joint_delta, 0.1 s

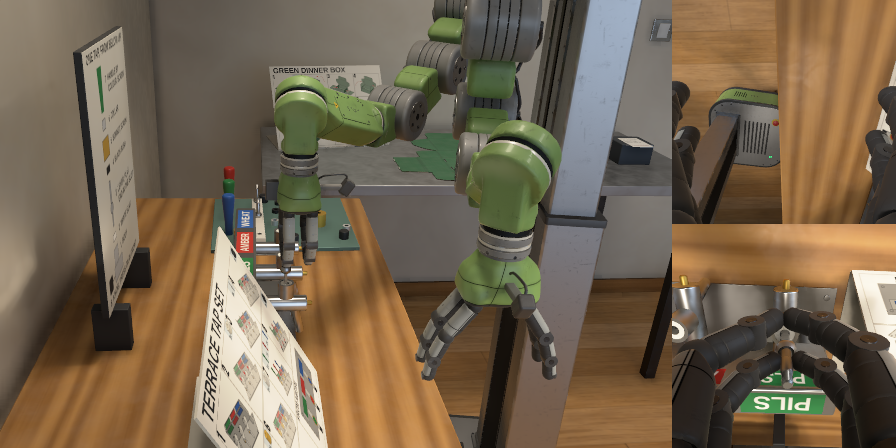R joints -59 44 10 53 128 138 83, 381 299 168, 0 0 -100, -24 97 0, 0, tips 18 -7 146, 18 7 146, -18 12 147, -18 -9 147. L joints 85 -22 85 51 117 152 -141, 115 596 188, 0 0 -100, 99 13 0, 126, tips 18 74 147, 18 -74 147, -18 -74 147, -18 74 147. Torso joints 762. Base. Camera 278 1280 648, 4 -92 -39, -100 -6 4

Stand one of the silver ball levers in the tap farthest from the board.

R500499490501513482513500t500501499i500496498m500494498r500506498 B500500500
